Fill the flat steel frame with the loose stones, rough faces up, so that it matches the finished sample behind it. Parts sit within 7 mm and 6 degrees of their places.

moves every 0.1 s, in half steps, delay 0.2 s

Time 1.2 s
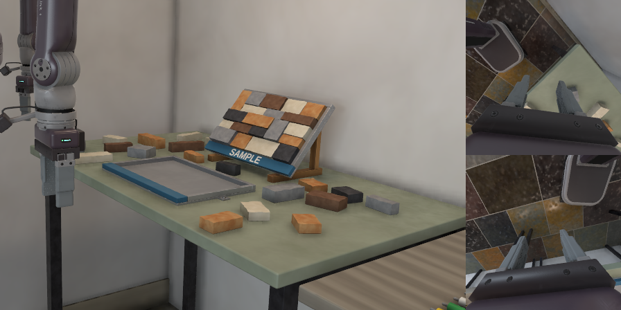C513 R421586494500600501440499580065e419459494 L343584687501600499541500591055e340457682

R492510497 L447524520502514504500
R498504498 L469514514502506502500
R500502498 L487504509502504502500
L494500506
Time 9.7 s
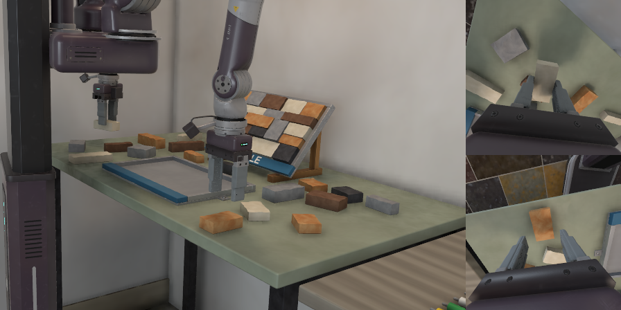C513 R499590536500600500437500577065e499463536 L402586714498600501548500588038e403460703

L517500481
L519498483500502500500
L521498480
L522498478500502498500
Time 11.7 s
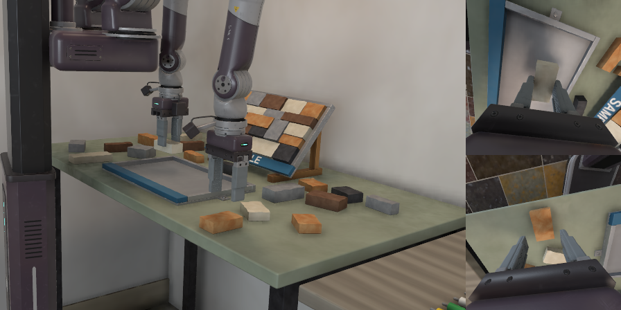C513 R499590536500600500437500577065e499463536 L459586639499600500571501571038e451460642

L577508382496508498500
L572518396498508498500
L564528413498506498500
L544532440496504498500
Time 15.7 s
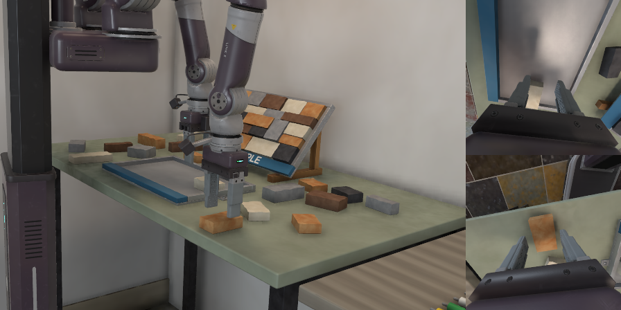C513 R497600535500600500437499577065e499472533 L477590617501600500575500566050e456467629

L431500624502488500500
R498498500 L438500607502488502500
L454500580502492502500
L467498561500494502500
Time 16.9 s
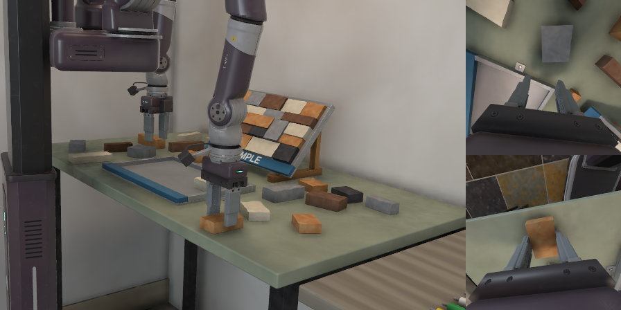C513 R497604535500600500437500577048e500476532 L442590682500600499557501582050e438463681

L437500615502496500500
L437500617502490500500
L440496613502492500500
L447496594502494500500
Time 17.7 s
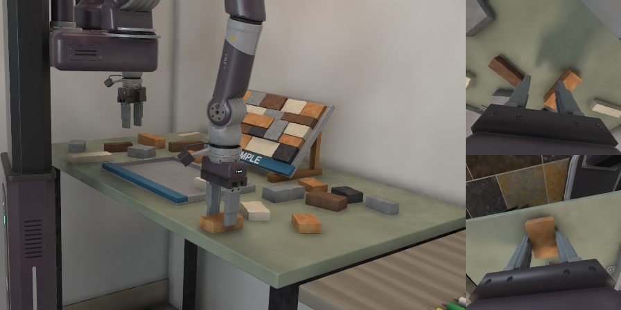C513 R497604535500600500437500577048e500476532 L417590728501600500548500588050e413466709

hold
hold
hold
hold
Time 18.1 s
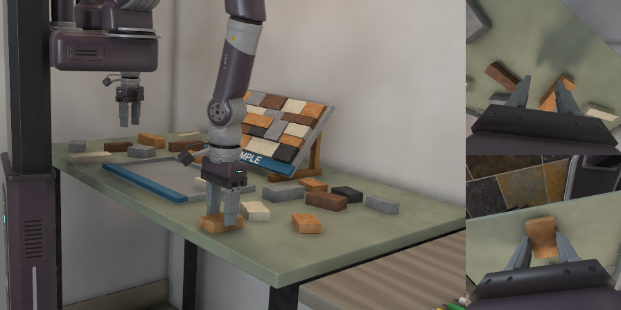C513 R497604535500600500437500577048e500476532 L415590731500600501548499588050e411466710

hold
R498496500
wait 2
R498494500
R498472504
R495450514
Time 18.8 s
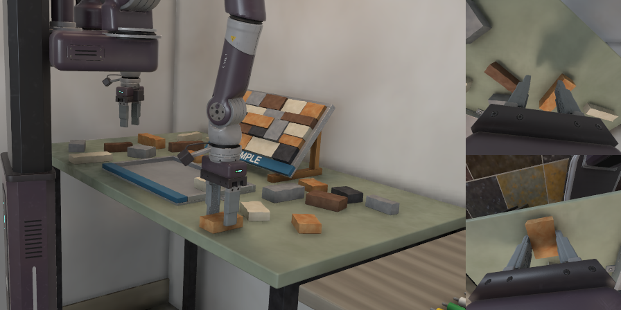C513 R497604535500600500437500577048e500476532 L415590731500600501548499588050e411466710

R482436548
R470434583
R462450609500500502500
R456468626
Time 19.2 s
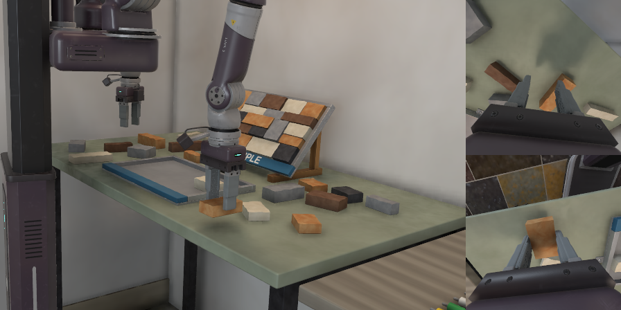C513 R496594540501600500437500577048e500467537 L415590731500600501548499588050e411466710

R454484632502500500500 L500500500
R454494634
R452498634
R452498632
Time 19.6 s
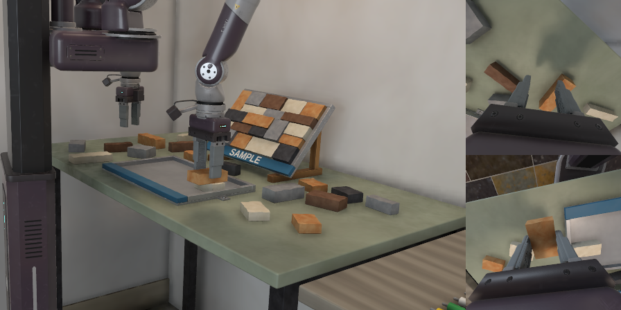C513 R487586566500600498437502578048e504461566 L415590731500600501548499588050e411466710

R450498632
R452500632
R454500634
R456500634
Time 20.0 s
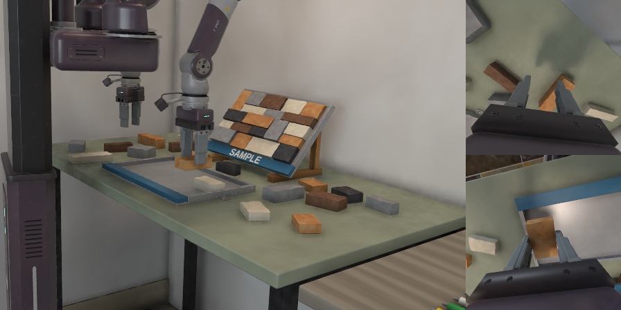C513 R475586601501600498437502578048e483461616 L415590732500600501548499588050e411466710

R458498634
R458500634504500502500
R461504625
R465508615
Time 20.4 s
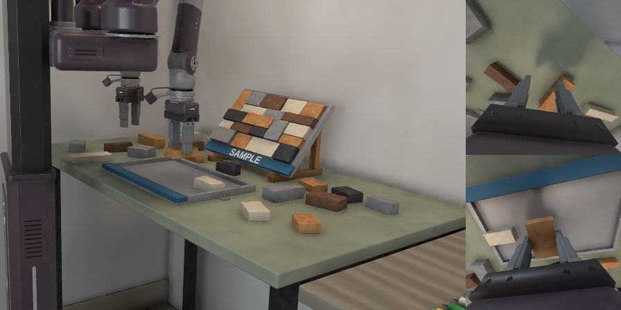C513 R466586627501600499437501578048e467459629 L415590732500600501548499588050e412466710

R468514605
R468526601
R472534580
R482532550
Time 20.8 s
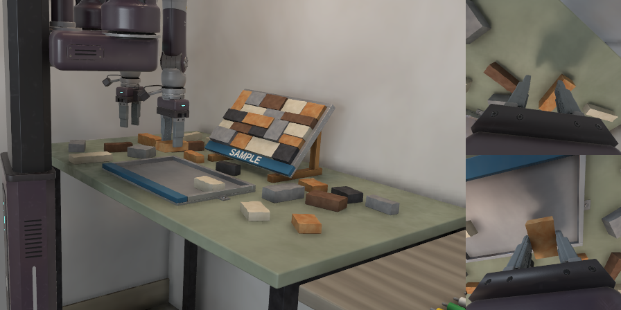C513 R458589653500600500437500578048e455463637 L415590732500600501548499588050e412466710

R492524525
R499514508
hold
hold
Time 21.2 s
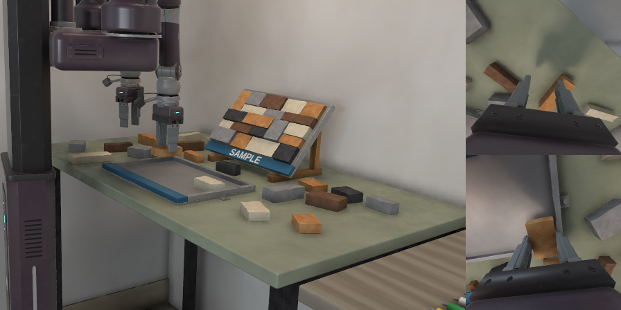C513 R453596665500600500437500578048e451472642 L415590732500600501548499588050e412466710

R498498498
hold
hold
hold
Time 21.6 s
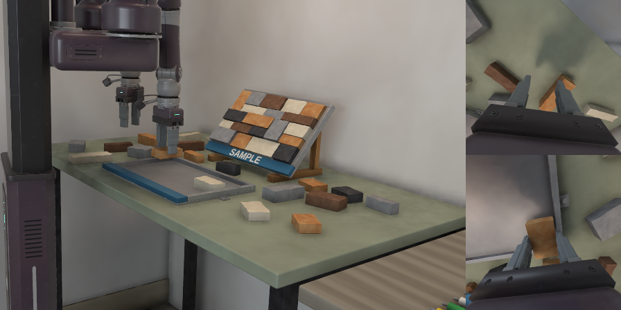C513 R453597666500600501437500578048e451473642 L415590731500600501548499588050e412466710

hold
hold
R500498496
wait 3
R498500498
R498506500
R498510500
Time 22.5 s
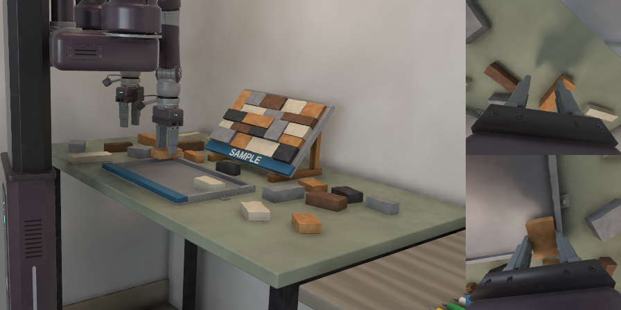C513 R453597665500600501437500578048e451473642 L415590732500600501548499588050e412466710

R498512500
R498514502
R498512504
R500506502
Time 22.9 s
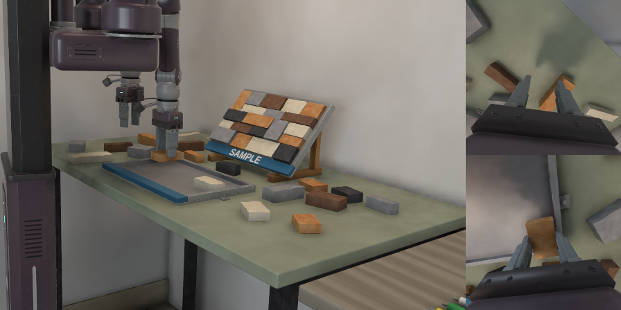C513 R453599666500600500437500578048e451476642 L415590732500600501548499588050e412466710

R500500498
R500498498
hold
hold
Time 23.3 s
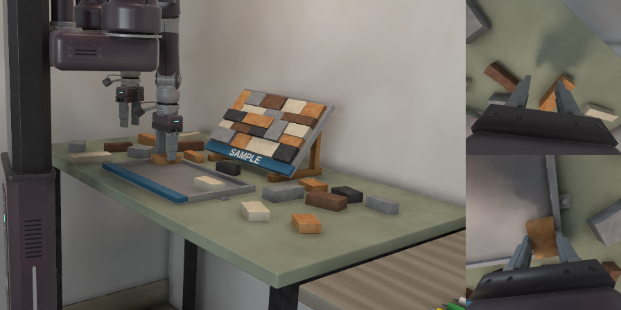C513 R453602667500600501437500578048e451478643 L415590732500600501548499588050e412466710

R498498498500500500514
R498498498500500500508
R500498496
hold
R500496498 L504498500
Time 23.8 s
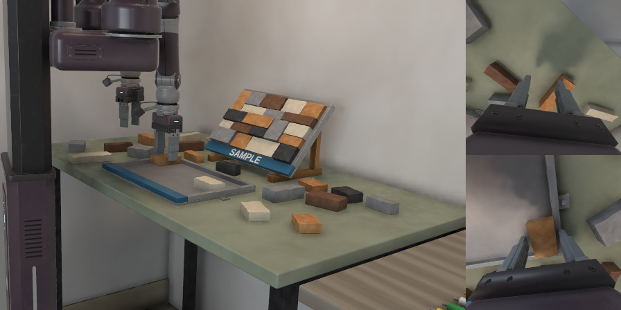C513 R453602667500600501437500578056e450478643 L415590732500600501548499588050e412466710

R500474498 L521498512500490500500
R507452491500498500509 L540498527500476500495
R544450471500490500500 L565498543500454500500
R580460446500478500500 L585496558500432500500
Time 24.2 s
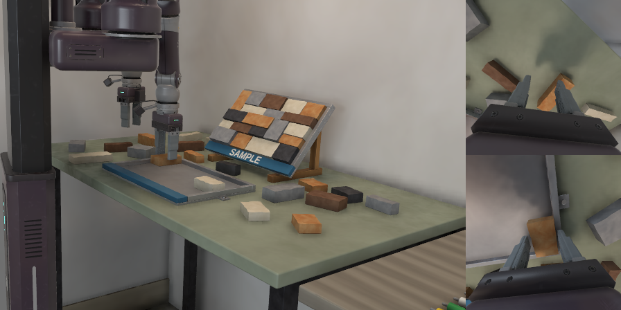C513 R453599667500600501437500578056e451476643 L417590733500600501545499589050e413467711

R600474422500468500500 L595496563502418500500
R605486406498460500500 L597498563502410498500
R600494398498454498500 L597500563500406498500
R596498394498450498500 L595504565500408498500
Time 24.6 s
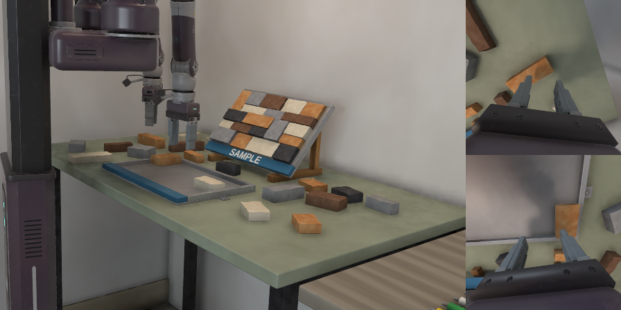C513 R468591656500600501426499567065e463466637 L434590745499600501498499600045e424471714

R598498394498446500500 L589510563502420498500
R600498398498444500500 L581516556502436498500
R609498407500442500500 L559520538502458498500
R618498419498442500500 L534518521502478498500
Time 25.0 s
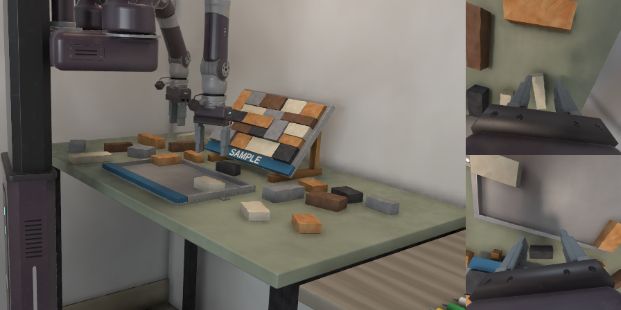C513 R490590634500600500406500535065e485463626 L455592760499600500436500577045e435482719

R627498432498444498500 L515512511
R637500451498446498500 L502506504
R645504477498452500500
R656506500502456500500 L498498498
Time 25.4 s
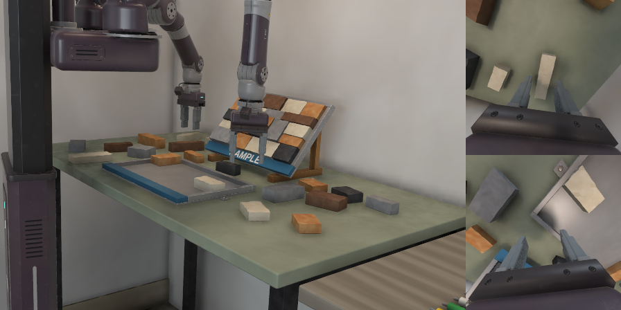C513 R515590615500600501400500491065e508463610 L464596766500600500421500561045e439493720

R633514512500468498500 L500498498500500500500
R606520522500480498500
R572520521500488498500
R543518513500494496500
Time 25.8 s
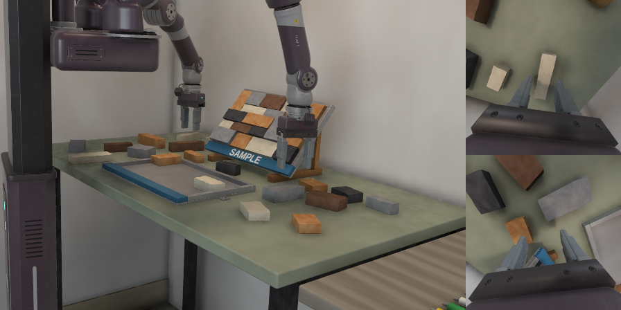C513 R545592614499600500408499462065e516473601 L464597766500600500421500561045e439494720

R521514506e496536500 L498496496
R506508500e498518500 L498496496
R500504498e479528492
Re479524492
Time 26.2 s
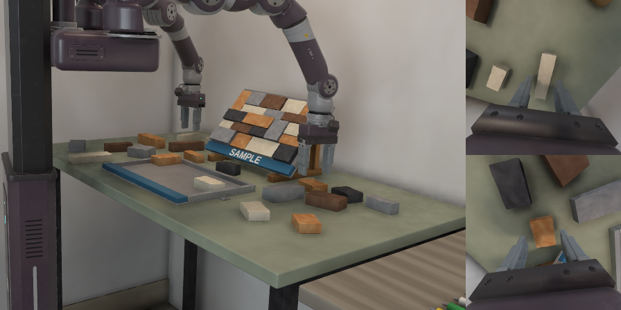C513 R557596618499600499410499456065e516485601 L464597766500600500421500562045e439494720

Re479522492
Re481520491
Re481520491
Re481520491
Re481520491 L500496496
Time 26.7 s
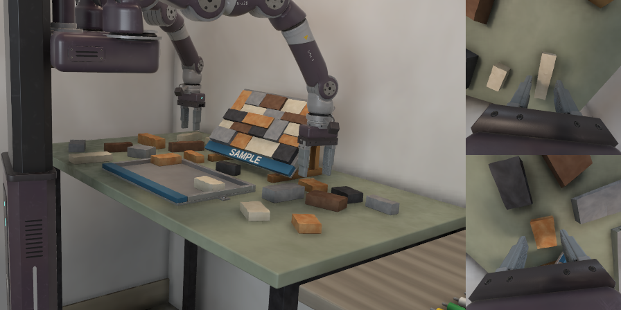C513 R557597618500600499410500456065e516485601 L464597766500600500421500562045e439494720

Re481520491 L500496494
Re481520491
Re481520491
Re481520491
Re481520491
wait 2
L498508500
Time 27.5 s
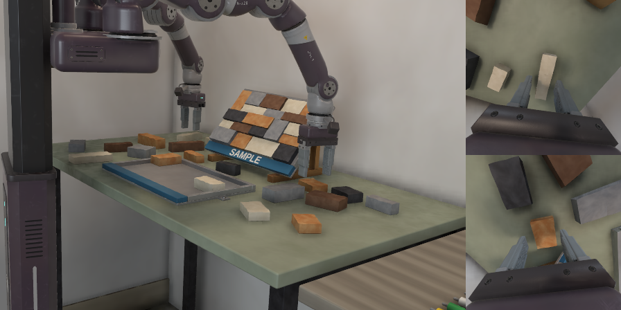C513 R557597618500600499410500456065e516485601 L464597766500600500421500562045e439493720

L496520500
L496526498
L498524498
L500518498
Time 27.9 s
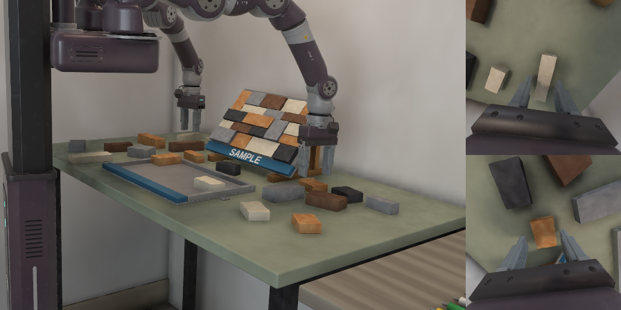C513 R557597618500600500410500456065e516485601 L464600766500600500421500561045e438498720

L500510498
hold
hold
hold
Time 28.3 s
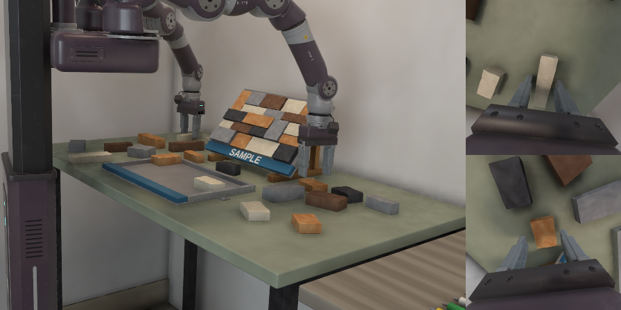C513 R557597618500600500410500456065e516485601 L464604766500600500421500562045e438501720

L498498498500500500472
hold
L500496498
hold
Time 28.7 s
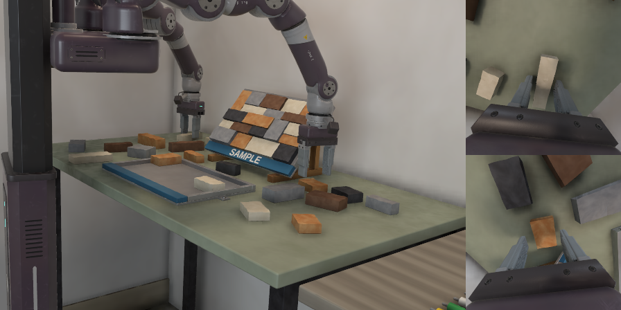C513 R557597618500600500410500456065e516485601 L464604766500600500421500562030e438501720

hold
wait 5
L495470492
L491444483502504500500
L476432452500514500500
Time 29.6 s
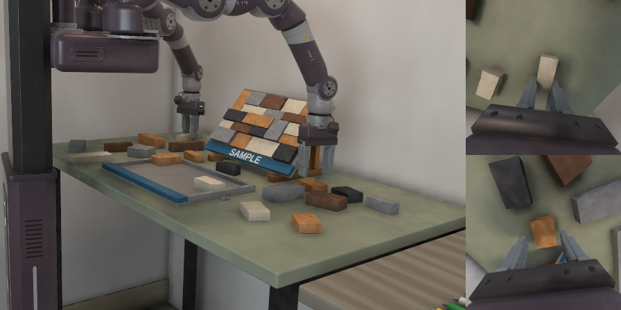C513 R557597618500600500410500456065e516485601 L464604766500600500421500562028e438501720

L461434417498524500500
L457446387498536502500
L460464367498548502500
L471480358498558502500
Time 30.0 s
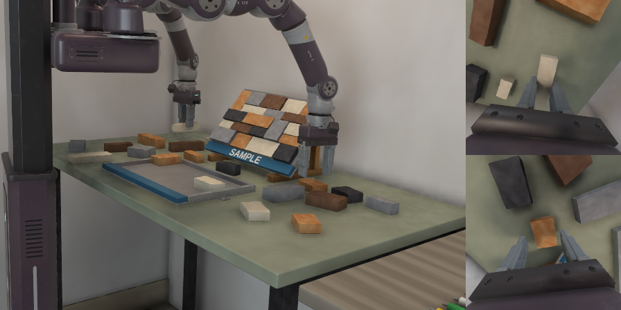C513 R557597618500600499410500456065e516485601 L458590754501600502430499572028e436475714

L483492355496566502500
L495498354496572502500
L503498353498574500500
L511498353498574500500
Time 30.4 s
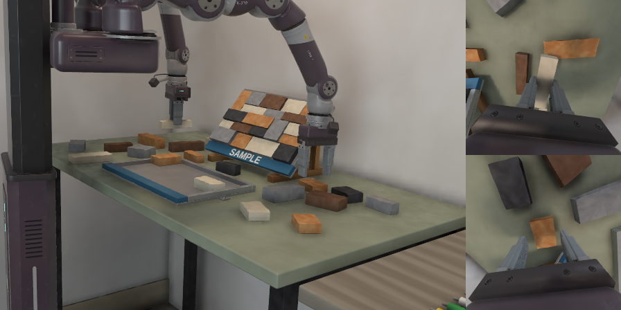C513 R557597618500600500410500456065e516485601 L453586727500600502463499593028e437465703

L515498352498576500500e534490415
L517498352498574500500e527496404
L517500354498570500500
L517502354498566500500
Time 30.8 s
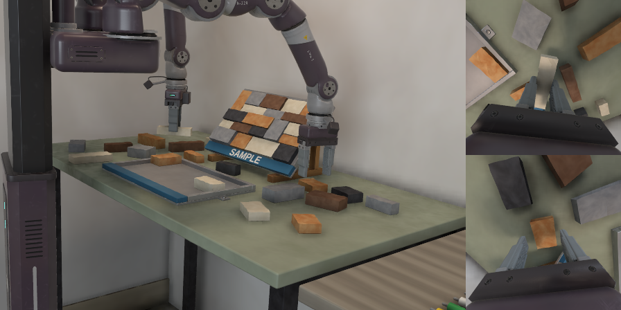C513 R557597618500600500410500456065e516485601 L456586695500600501519499598028e444461686

L515506354496560500500
L506514367496548500500e557510405
L500524390498536500500e562518415
Re502502500 L498526426500524500500e547524432
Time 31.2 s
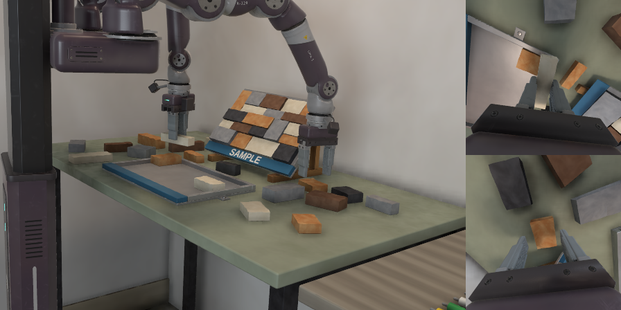C513 R557597618500600500410500456065e516485601 L461587664500600501564499577028e448461662

L495524458500512500500e517524461
R496496500500498500500 L496514480e503516484
L496504494e502508496
L496500500
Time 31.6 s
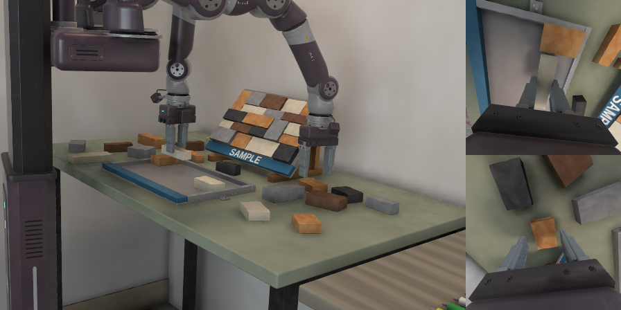C513 R557597618500600500410500456065e516485601 L461593646500600501578500563028e457466646

hold
hold
hold
hold
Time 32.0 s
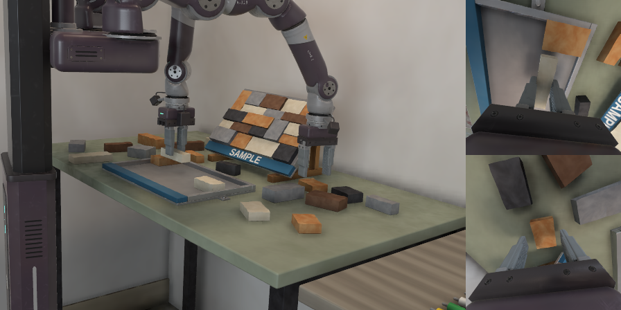C513 R557597618500600500410500456065e516485601 L461593646500600500578500563028e457466646

hold
L496500502
L496502502
hold
hold
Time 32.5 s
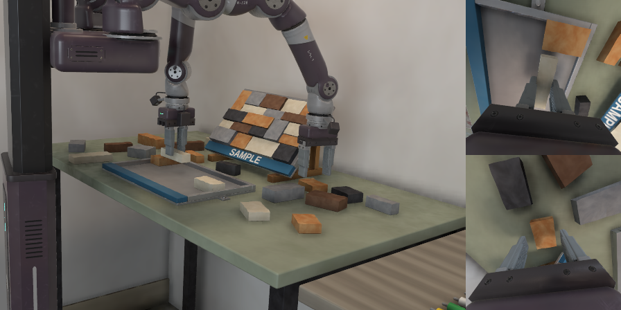C513 R557597618500600500410500456065e516485601 L461594646500600500578500563028e457467647

hold
R496508500 L496502502500500498500
R496518500 L494508502
R496522500 L496514502
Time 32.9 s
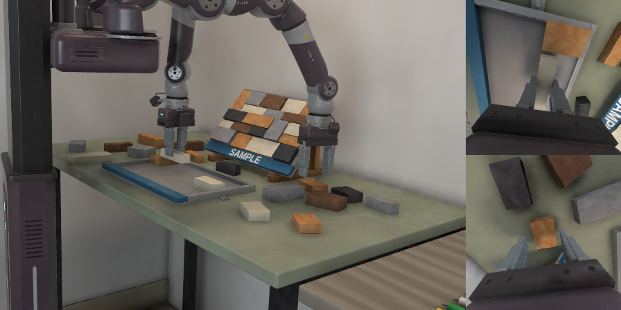C513 R557597618500600500410500456065e516485601 L461594646500600500578500563028e458467647

R498520500 L498518500
R498516500 L498518500
R498508500 L496518500
R498502500 L496516502
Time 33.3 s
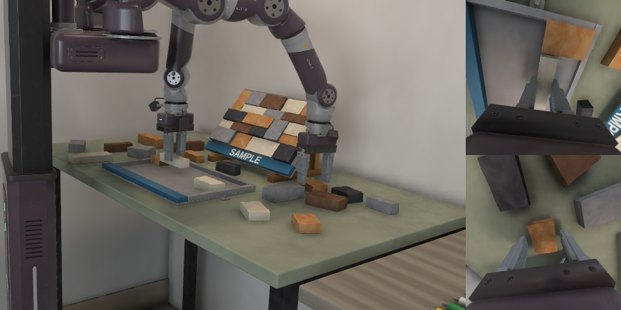C513 R557603618500600500410499455065e516490601 L460598646501600500578500563028e458471647

R498500500 L494512504
L494506502
L496502502
hold
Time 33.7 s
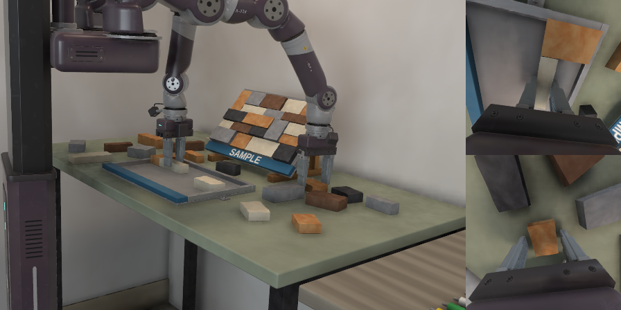C513 R557604618500600500410500455065e516492601 L460602647501600500578499563028e459475647

hold
hold
R498496502500500500470
hold
R496498500
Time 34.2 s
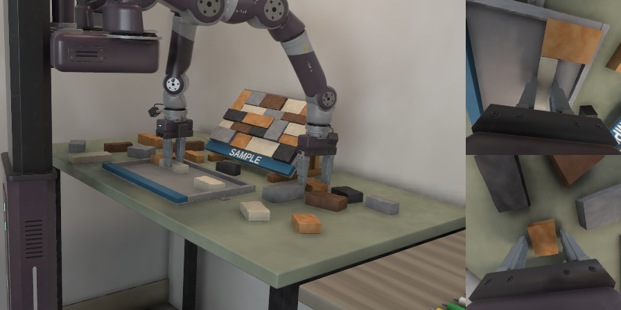C513 R557604618500600500410500456065e516492601 L460602647500600500578500563028e459475647

hold
hold
hold
L498498500
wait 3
L498498502500500500514
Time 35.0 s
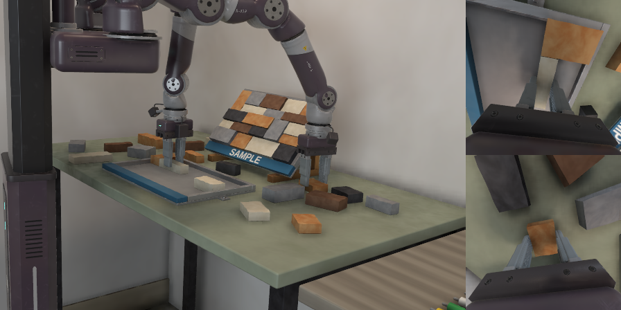C513 R557603618500600500410500456048e516492601 L460602647500600500578500563028e459475647

L498498502500500500508
hold
hold
R498492500 L498490500
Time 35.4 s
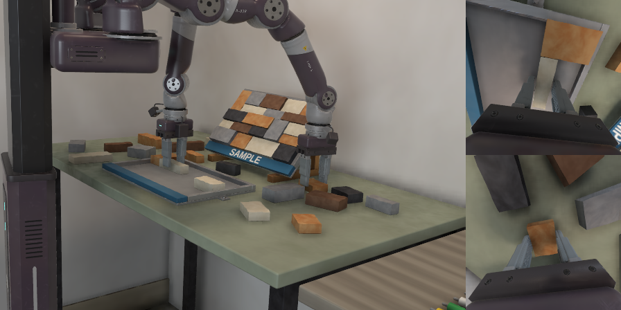C513 R557603618500600500410500456048e516492601 L460602647500600500578500563036e459475647

R496474496 L498470500
R489454487 L501454514500496498509
R469438464500498500500 L508454554500488500500
R444436448500494500500 L513462591500476500500
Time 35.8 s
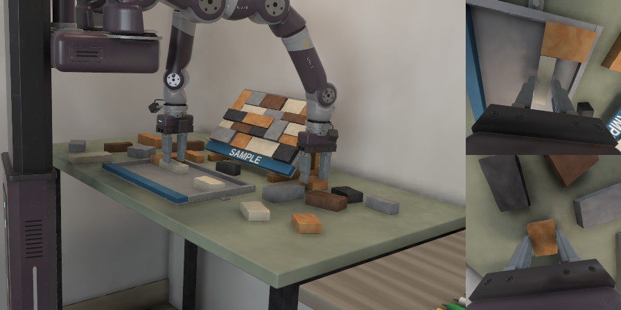C513 R556600617500600500410500455048e516489601 L460598647501600500578499563036e459472647

R418446448500490502500 L513474617500464500500
R399460462498488502500e497454490 L510486630500456500500e513488617
R386478485498486502500e492468501 L506496632500450502500e519496623
R380490507498484502500e477466534 L504500632502446502500e507502620
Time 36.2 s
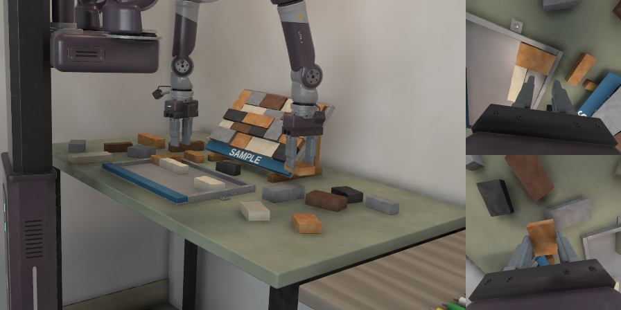C513 R543588607501600501413501451048e516469597 L463590668501600499562500578045e457464665

R379502519498484500500e474484550 L506500634502442500500e497502613
R385516521500486500500e474506556 L508500632502440500500e488504601
R401526514500488500500 L510500630502438500500
R424532508500492502500 L516500627502440498500
